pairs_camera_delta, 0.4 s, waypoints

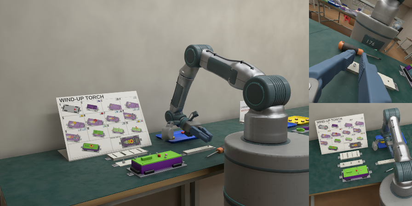R 250 170 1477, 59 40 -70, -77 1 -64, 16. Base. Camera 1245, -2 -99 -15

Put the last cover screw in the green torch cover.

position x=+9 y=+22 z=-4 rotation rx=+0.1 ry=+0.4 rz=+0.5 grip=-4 | base forward=+0 left=-1 turn_left=+0.0
